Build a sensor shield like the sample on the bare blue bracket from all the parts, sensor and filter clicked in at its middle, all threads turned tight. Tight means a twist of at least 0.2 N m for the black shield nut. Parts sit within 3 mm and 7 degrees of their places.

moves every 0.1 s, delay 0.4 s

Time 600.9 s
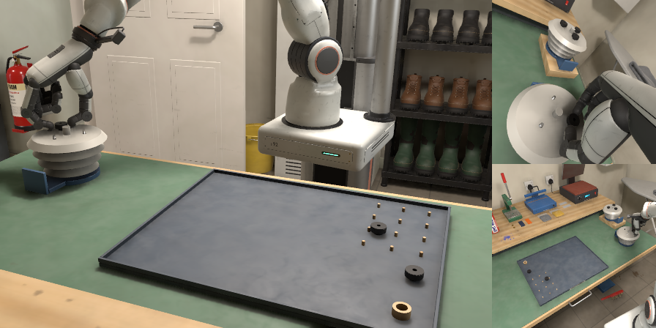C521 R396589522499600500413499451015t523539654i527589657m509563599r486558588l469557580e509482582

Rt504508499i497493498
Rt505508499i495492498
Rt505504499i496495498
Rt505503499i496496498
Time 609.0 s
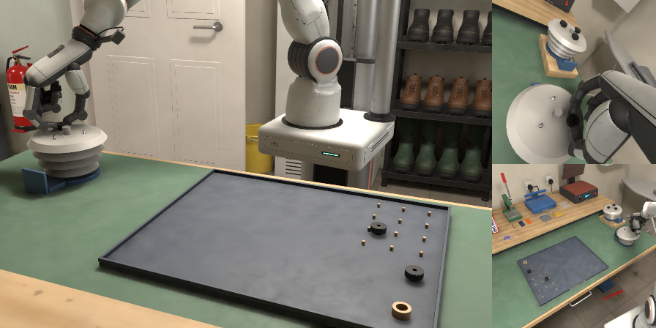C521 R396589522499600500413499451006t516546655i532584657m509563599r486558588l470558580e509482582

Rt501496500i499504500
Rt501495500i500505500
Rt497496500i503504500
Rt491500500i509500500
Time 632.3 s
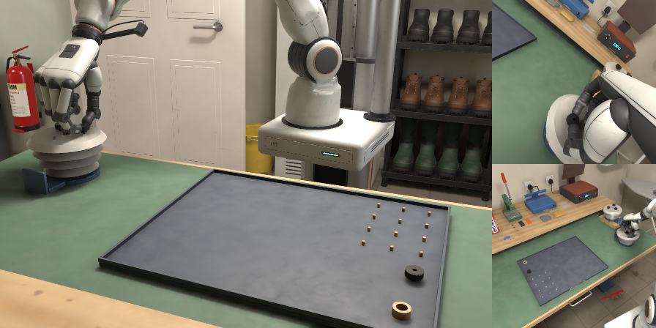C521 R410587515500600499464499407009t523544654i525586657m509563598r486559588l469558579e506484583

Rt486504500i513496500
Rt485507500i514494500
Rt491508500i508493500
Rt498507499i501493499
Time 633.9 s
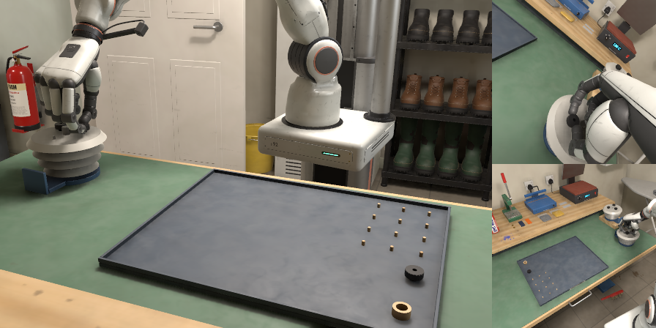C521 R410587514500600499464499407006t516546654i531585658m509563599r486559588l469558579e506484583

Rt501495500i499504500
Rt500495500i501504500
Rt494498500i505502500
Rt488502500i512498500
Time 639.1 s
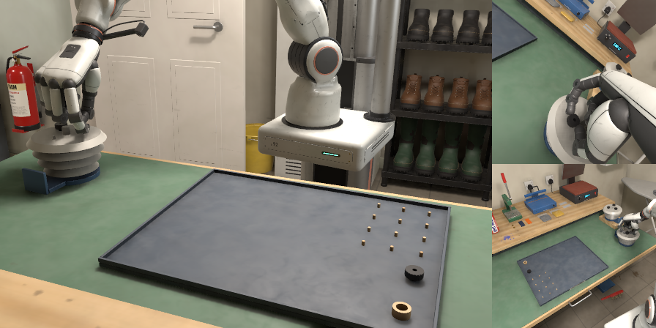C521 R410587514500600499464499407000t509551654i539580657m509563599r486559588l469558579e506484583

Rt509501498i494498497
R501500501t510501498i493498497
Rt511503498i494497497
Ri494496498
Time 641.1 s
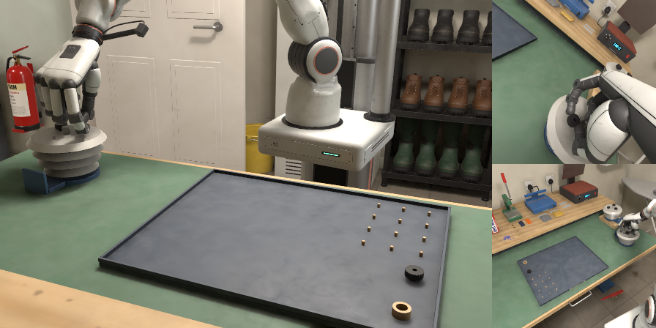C521 R410588514500600499464499407000t509551654i539580658m509563599r486559588l469558579e506484583

Rt510501498i493497497
Rt511502498i494496497
Rt510504498i494496497
Rt508505498i495495497
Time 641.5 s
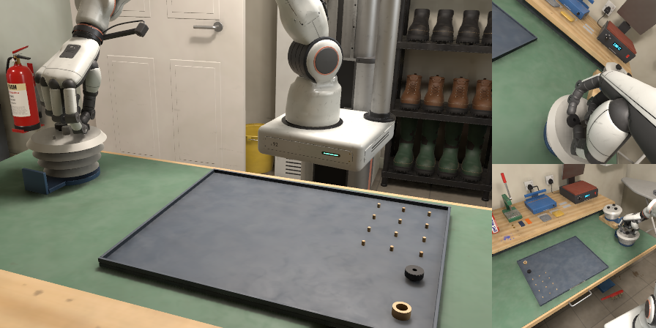C521 R410588514500600499464499407003t512548654i535583658m509563599r486559588l469558579e506484583

Rt504499500i496500499
Rt502497500i498502500
Rt501495500i500504500
Rt498496500i503503500
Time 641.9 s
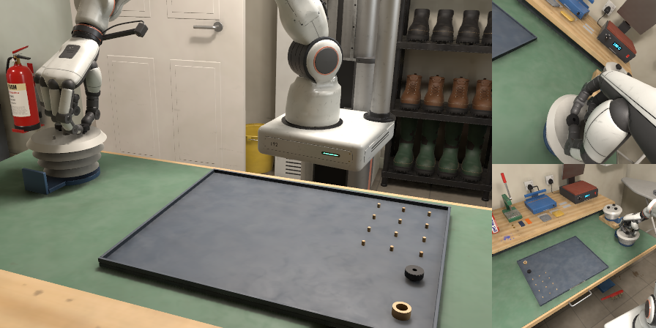C521 R410588515500600499464499407008t522545654i527586658m509563599r486559588l469558579e506484583

Rt492499500i508500500
Rt486504500i513496500
Rt485507499i513493499
Rt491507499i508494499
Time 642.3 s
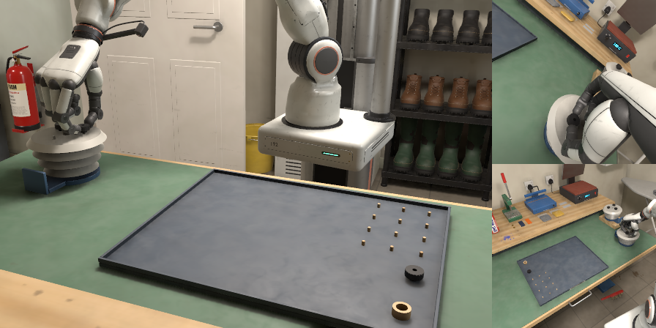C521 R410588515500600499464499407014t523541654i526590658m509563599r486559588l469558579e506484583

Rt498507500i501494499
Rt504508499i497493498
Rt506508499i496492498
Rt505504499i496495498
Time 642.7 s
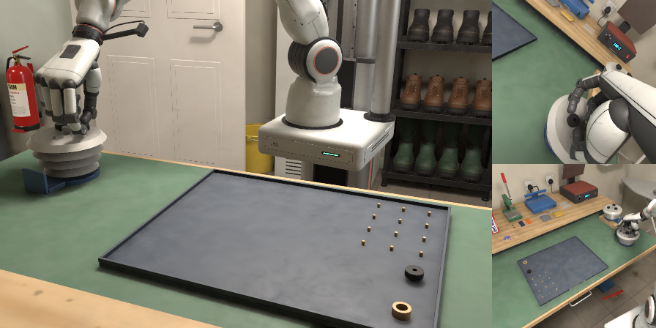C521 R410588515500600499464499407005t507546653i541584657m509563599r486559588l469558579e506484583

Rt506502499i496496498
Rt507501499i495497498
Rt508501499i494497498
Rt509502498i493498497
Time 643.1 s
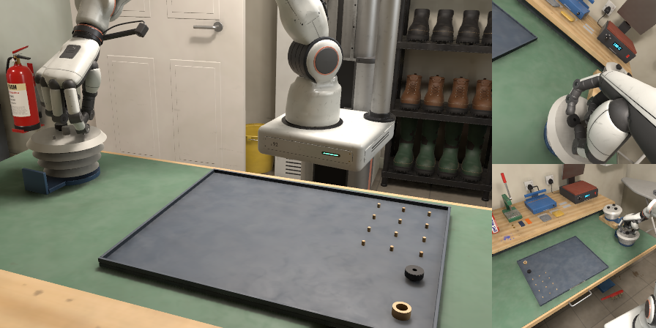C521 R410588514500600499464499407000t509551654i539580657m509563599r486559588l469558579e506484583

Rt509502498i493497497
Rt509503498i493496497
Rt509504498
Ri497495498
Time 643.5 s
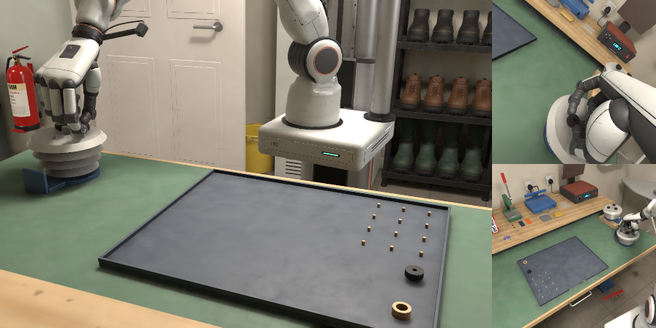C521 R410588514500600499464499407004t515548654i534583658m509563599r486559588l469558579e506484583

Rt503498500i498502500
Rt501495500i499505500
Rt500495500i501505500
Rt495497500i506502500
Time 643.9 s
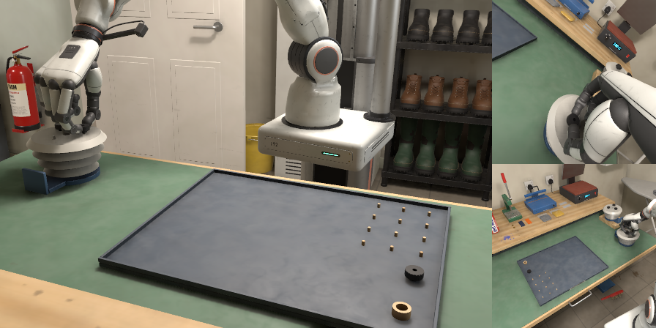C521 R410588515500600500464499407008t523545654i526585657m509563599r486559588l469558579e506484583

Rt488502500i511498500
Rt484506500i514494500
Rt488508499i510493499
Rt495507499i504493499
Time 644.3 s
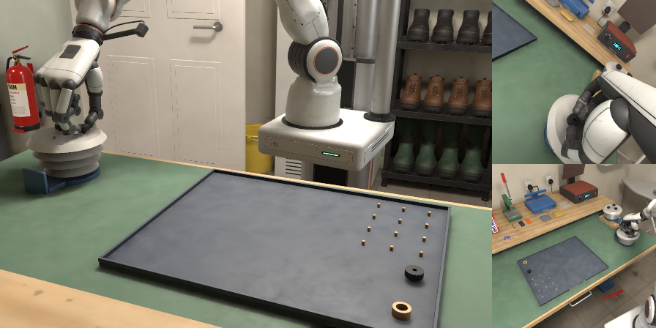C521 R410588515500600499464499407015t523540654i527590658m509563599r486559588l469558579e506484583

Rt502507499i498493498
Rt506508499i496492498
Rt506505500i496494499
Ri496496499
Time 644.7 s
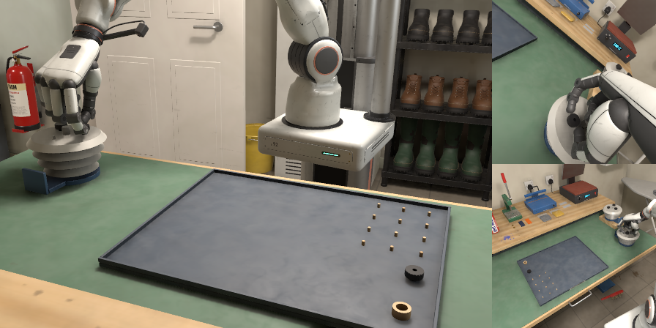C521 R410588515500600499464499407004t507548653i541583657m509563599r486559588l469558579e506484583

Rt505502499i495497498
Rt507501498i494498497
Rt509501498i494498497
Rt510501498i494498497
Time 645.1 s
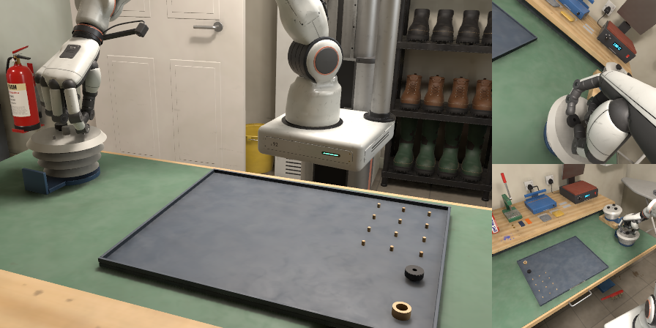C521 R410587514500600499464499407000t510551654i539580658m509563599r486559588l469558579e506483583

Rt510502498i494497497
Rt509503498i494496498
Rt508504498
Rt504499500i497500500
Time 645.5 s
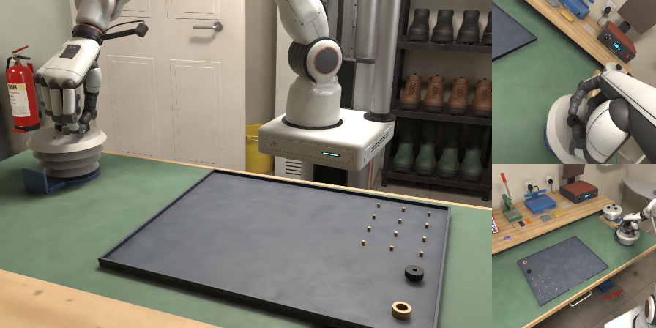C521 R410588514500600500464499407005t515547654i533584657m509563599r486559588l469558579e506484583

Rt503496500i499503500
Rt501495500i500505500
Rt497496500i503503499
Rt490500500i509500500
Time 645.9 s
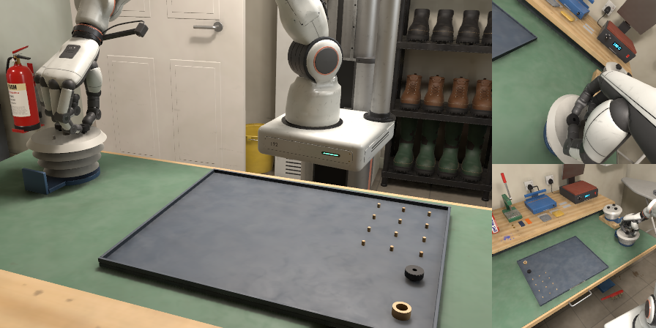C521 R410588515500600499464499407008t523544654i526586658m509563599r486559588l469558579e506484583

Rt485505500i513495500
Rt486508500i513493500
Rt492507500i507493500
Rt500507500i501493499
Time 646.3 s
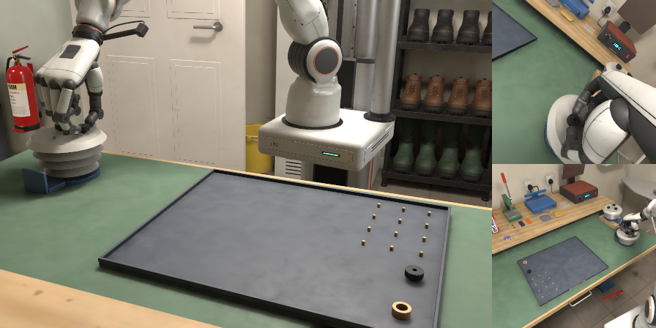C521 R410588515500600499464499407015t520540654i529590657m509563599r486559588l469558579e506484583

Rt505508499i496493498
Rt506507499i495493498
Rt505504499i496496498
Rt506502499i496497498
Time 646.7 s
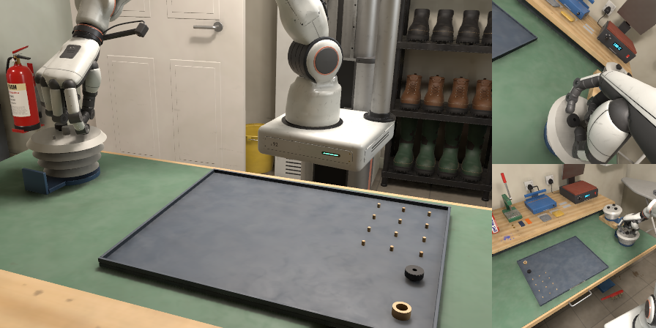C521 R410588515500600499464499407002t507549654i541581657m509563599r486559588l469558579e506484583

Rt507501498i495497497
Rt508501498i494498497
Rt509501498i493498497
Rt509502498i493497497
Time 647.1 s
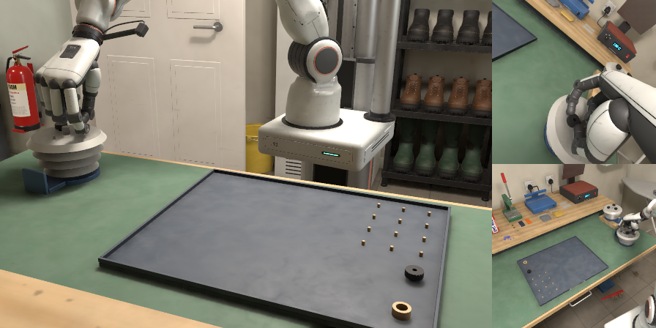C521 R410588514500600499464499407000t510551654i538580657m509563599r486559588l469558579e506484583

Rt510503498i494496498
Rt509504498i495495498
hold
Rt503498500i498502500
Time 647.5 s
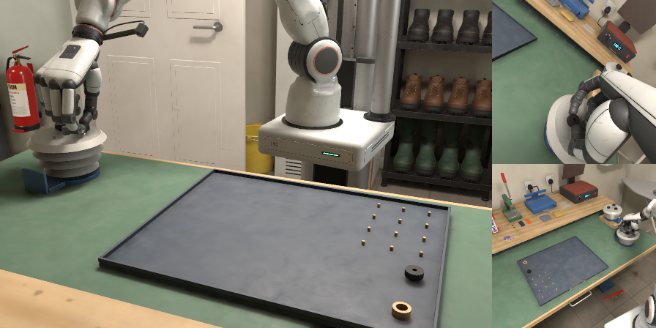C521 R410588514500600499464499407006t517546654i531585657m509563599r486559588l469558579e506484583

Rt501496500i500505500
Rt499496500i502504500
Rt493498500i507501500
Rt487503500i512497500
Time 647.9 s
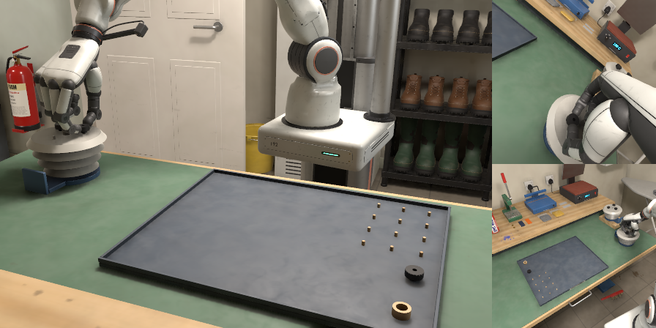C521 R410588515500600499464499407009t523544654i525586658m509563599r486559588l469558579e505484583

Rt485506500i514494499
Rt489508499i509493499
Rt497507499i503493499
Rt503508499i497493499
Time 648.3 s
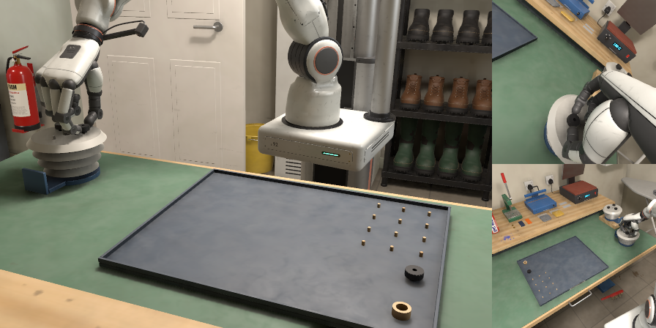C521 R410588515500600499464499407014t517541654i532589658m509563599r486559588l469558579e506484583

Rt506507499i495493498
Rt506504500
hold
Rt506502499i495496498
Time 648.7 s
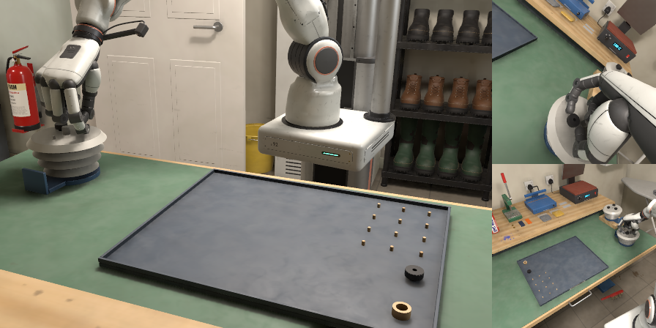C521 R410588514500600499464499407001t508550653i540581657m509563599r486559588l469558579e506484583

Rt508501498i494497497
Rt510501498i493497497
Rt510502498i493497497
Rt510503498i493496497
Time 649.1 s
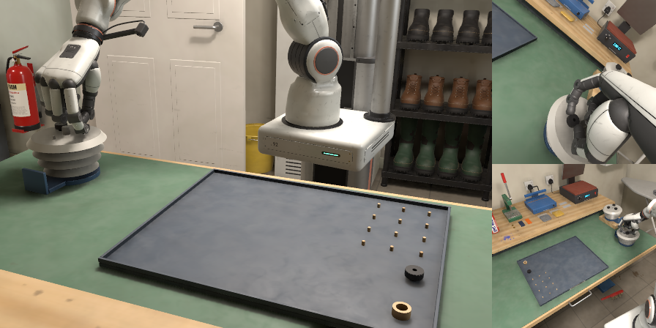C521 R410588514500600499464499407000t510550654i538581658m509563599r486559588l469558579e506484583

Rt509504498i494495497
Rt508505498
Rt504498500i498500499
Rt502495500i500504500
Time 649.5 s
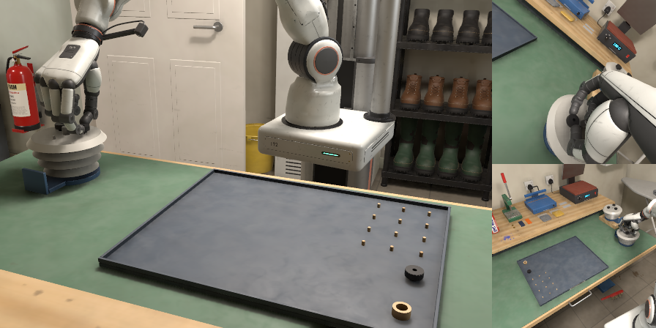C521 R410588514500600500464499407007t518546654i529585658m509563599r486559588l469558579e506484583

Rt500495500
Rt495497500i504502500
Rt489501500i510499500
Rt485505500i514495500
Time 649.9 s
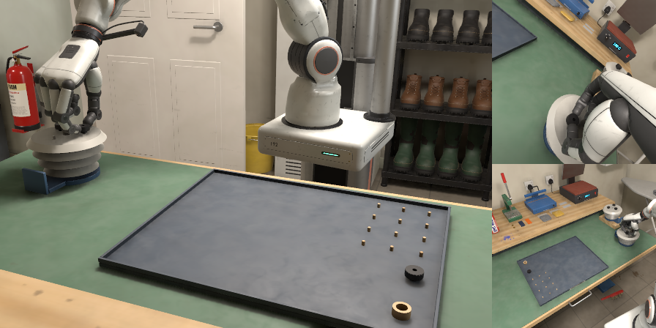C521 R410588515500600499464499407011t524543654i525587657m509563599r486559588l469558579e505484583

Rt487507500i512494500
Rt493507500i505493499
Rt500508499i499493498
Rt505508499i496492498
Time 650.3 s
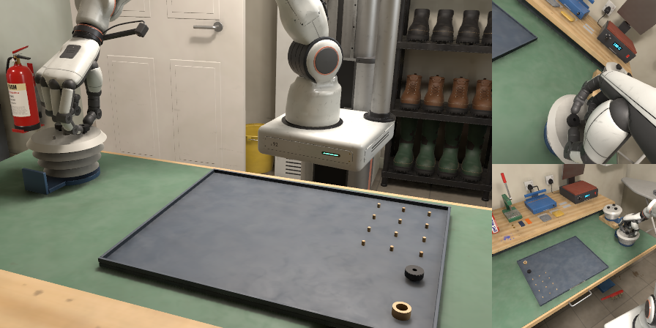C521 R410588515500600499464499407012t514542654i535588658m509563599r486559588l469558579e506484583

Rt507506499i496494498
hold
Rt506502499i496497498
Rt507501499i495497498
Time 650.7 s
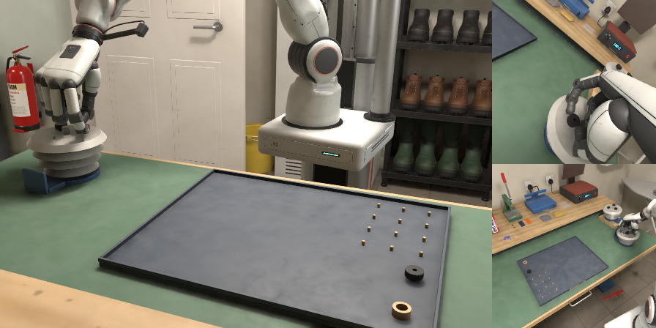C521 R410588514500600499464499407000t509551653i540580657m509563599r486559588l469558579e506484583

Rt508501498i493498497
Rt509501498i492498497
Rt510502498i493497497
Rt509503498i494496498
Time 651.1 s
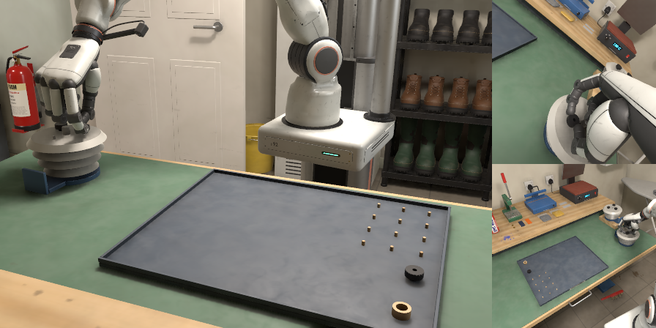C521 R410588514500600499464499407001t512550654i537581658m509563599r486559588l469558579e506484583

Rt508504498i496495498
Rt504499500i497500500
Rt503496500i499503500
Rt502495500i500505500
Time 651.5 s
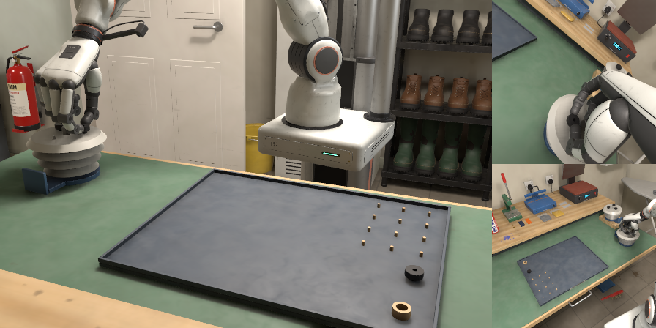C521 R410588515500600500464500407007t520546654i528585657m509563599r486559588l469558579e506484583

Rt498496500i502503499
Rt491499500i508501499
Rt486504500i513496500
Rt485507500i514494500
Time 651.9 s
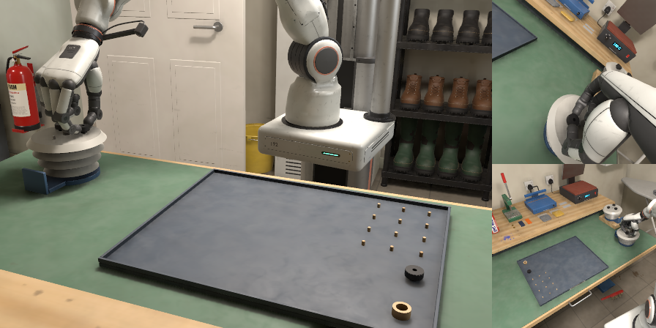C521 R410588515500600499464499407012t524542654i525588658m509563599r486559588l469558579e506484583

Rt491508500i508493500
Rt498507499i501493499
Rt504508499i496492498
Rt506507499i495493498
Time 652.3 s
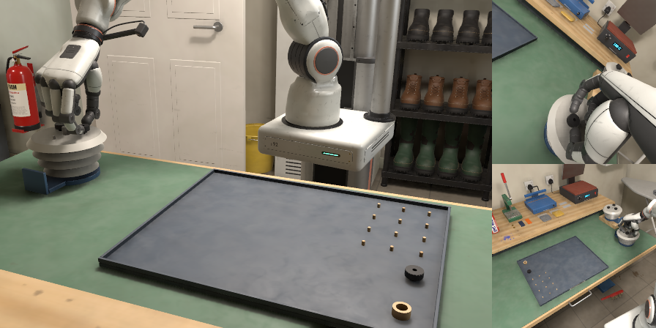C521 R410588515500600499464499407009t511544654i538586657m509563599r486559588l469558579e506484583

Rt505504500
Rt505502499i496497498
Rt506501499i495497498
Rt508501498i494498497
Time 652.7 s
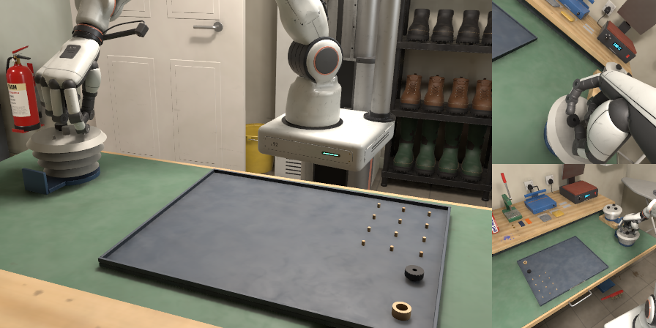C521 R410588514500600499464499407000t509552654i539579657m509563599r486559588l469558579e506484583

R501500501t509501498i494498497
Rt510502498i494497497
Rt510502498i494496498
Rt509503498i494496498
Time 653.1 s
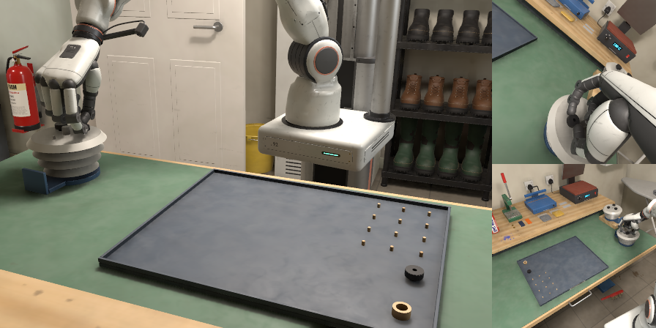C521 R410588514500600499464499407002t512549654i535582658m509563599r486559588l469558579e506484583

Rt507504498
Rt503498500i498502499
Rt502495501i500504500
Rt500495501i501504500
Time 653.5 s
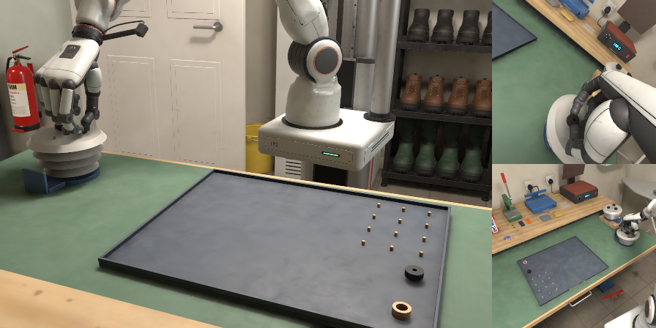C521 R410588515500600499464499407007t521545654i527585657m509563599r486559588l469558579e506484583

Rt494497500i505502500
Rt488502500i511498500
Rt485506500i515494500
Rt488508500i510493500
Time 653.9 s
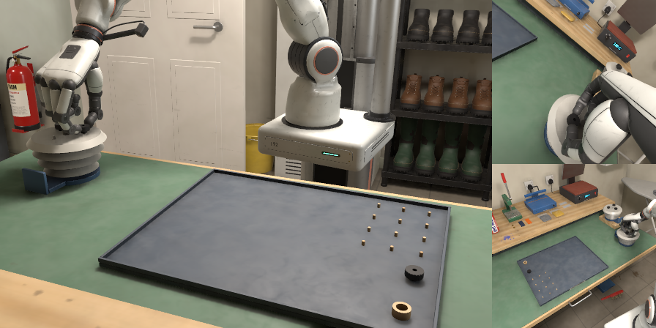C521 R410588515500600499464500407014t524541654i525589657m509563599r486559588l469558579e506484583

Rt495507499i504493499
Rt502507499i498493499
Rt506508499i496493498
Rt506505499i496495498
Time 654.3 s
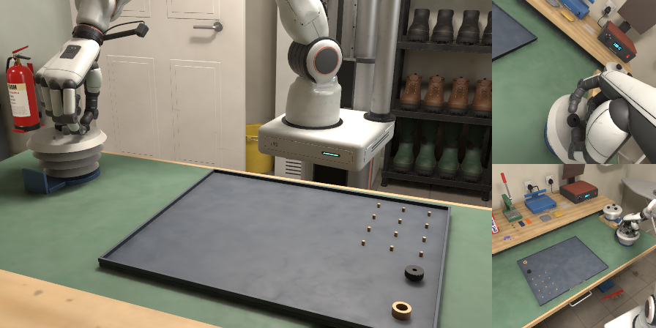C521 R410588515500600499464499407007t508545654i541585657m509563599r486559588l469558579e506484583

Rt505503499i496496498
Rt505502499i495497498
Rt507501499i495497498
Rt509501499i494498498
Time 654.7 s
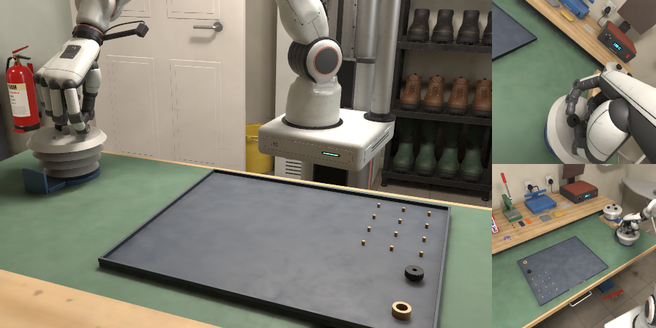C521 R410588515500600499464499407000t510551654i539580657m509563599r486559588l469558579e506484583

Rt510501498i493497497
Rt510502498i493497497
Rt509504498i494496497
Rt508505498i496495497
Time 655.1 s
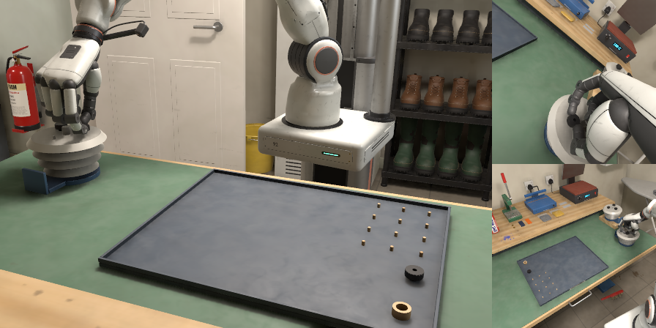C521 R410588514500600499464499407003t513548654i535583658m509563599r486559588l469558579e506484583

Rt504499500i497500500
Rt503496500i499503500
Rt501495500i500504500
Rt498497499i504503499
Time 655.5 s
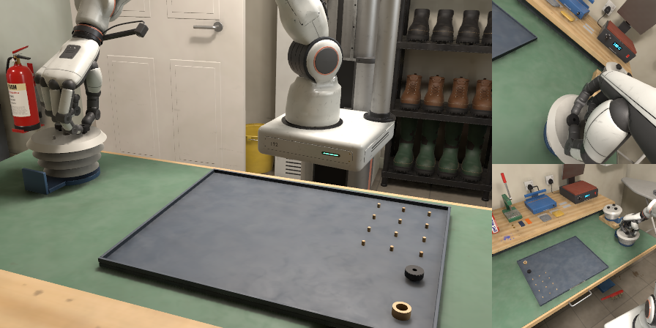C521 R410588515500600499464499407008t521545654i526586658m509563599r486559588l469558579e506484583

Rt490500500i509499500
Rt486505500i514495500
Rt485507500i512493500
Rt492507500i506494499
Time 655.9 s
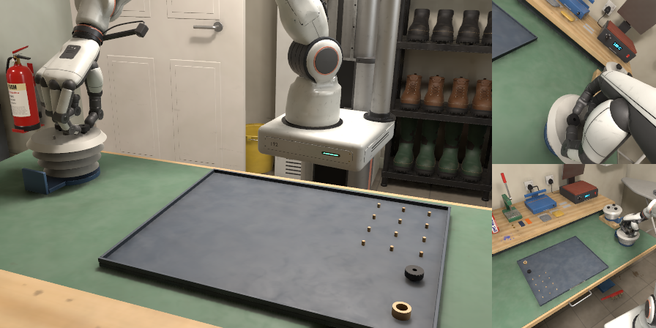C521 R410588515500600499464499407015t523540654i526590657m509563599r486559588l469558579e506484583

Rt499507500i500493499
Rt505508499i496492498
Rt506507498i496493498
Rt506504499i496495498
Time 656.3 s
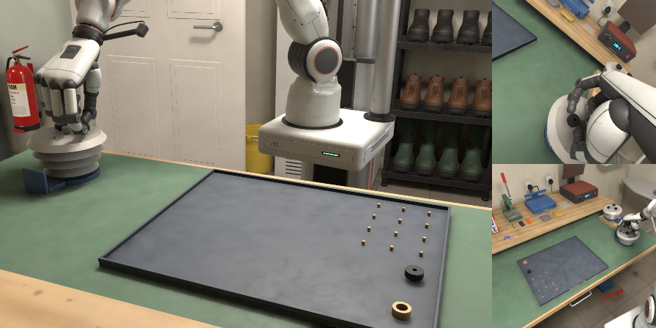C521 R410588515500600499464499407005t507547654i541583657m509563599r486559588l469558579e506484583

Rt506503499i496496498
Rt507502499i495497498
Rt509501498i494497497
Rt510501498i493497497
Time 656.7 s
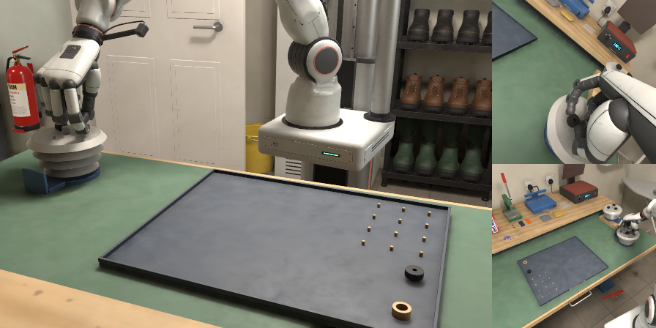C521 R410588514500600499464499407000t509551654i539580657m509563599r486559588l469558579e506484583

Rt511502498i493497497
Rt510504498i493496497
Rt509505498i495495497
hold
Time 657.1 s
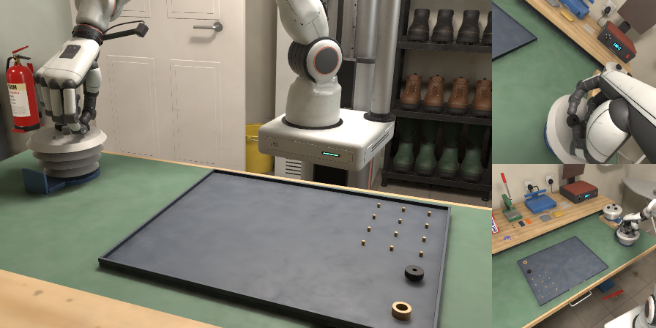C521 R410588514500600499464499407005t514547654i534584658m509563599r486559588l469558579e506484583

Rt502497499i498501499
R502499500t501495500i500504500
Rt499495500i502504500
Rt493498500i507501500
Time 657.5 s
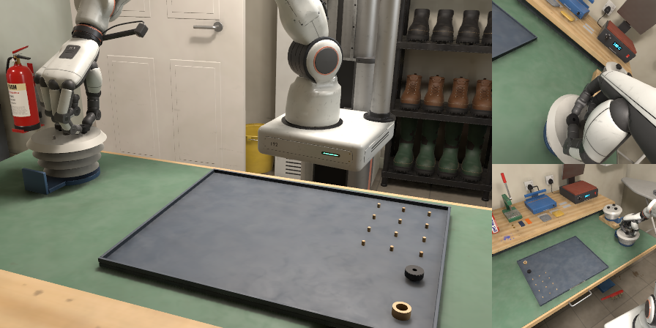C521 R410588515500600499464499407008t524545654i526586658m509563599r486559588l469558579e505484583

Rt487503500i512497500
Rt485506500i514494500
Rt489507500i509493500
Rt496507499i502493499
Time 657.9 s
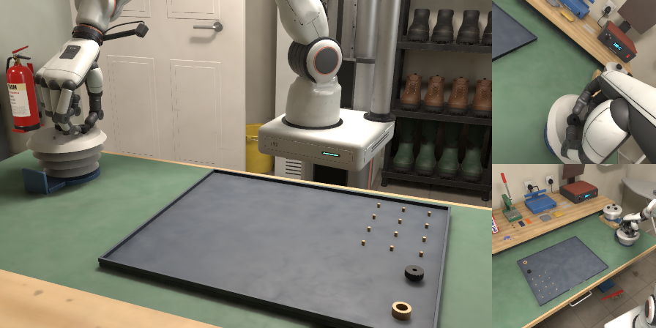C521 R410588514500600499464499407015t522540654i528590657m509563599r486559588l469558579e506484583

Rt503508499i497493498
Rt506508499i495493498
Rt506504499
Ri496496498
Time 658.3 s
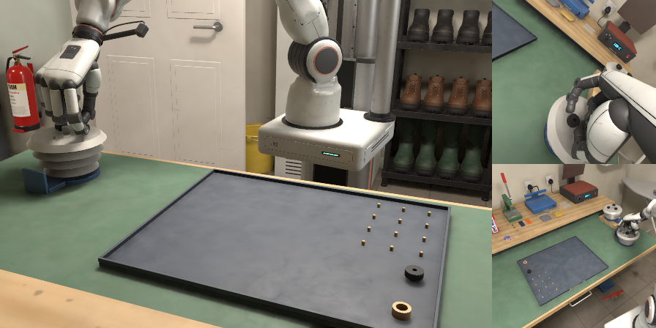C521 R410588514500600499464499407003t507548654i541582657m509563599r486559588l469558579e506484583

Rt506502499i495497498
Rt507501499i494497498
Rt509501498i494498497
Rt510502498i494497497
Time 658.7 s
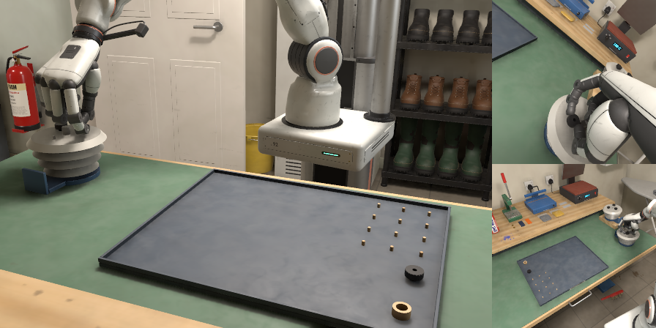C521 R410588514500600499464499407000t510551654i538580658m509563599r486559588l469558579e506484583

Rt510503498i494497497
Rt509504498i495496497
Rt507504498i496495497
Rt503498500i497501500
